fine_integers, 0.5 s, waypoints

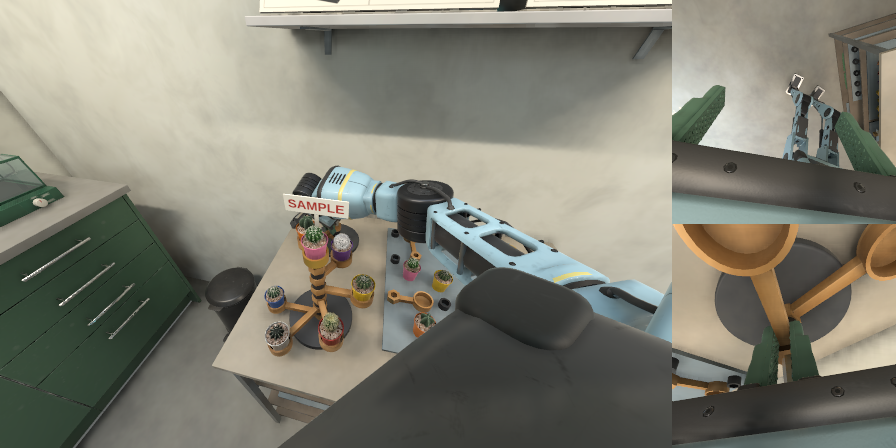R 655 -338 77, 10 -36 -93, 96 26 0, 13. L 334 396 420, 0 0 -100, 26 -97 0, 110. Base. Head -32 40. Camera 150 -46 590, 65 -41 -64, -53 -85 0
65495,-33833,7679,17083,22367,-3338,1293,33445,39565,42032,31128,4101,40,11000,0,0,0,-5594,6976

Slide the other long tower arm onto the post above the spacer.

65525,-33756,6973,17076,22393,-3296,93,33421,39604,42026,31124,4101,39,11000,2,4,-3,-5594,6976
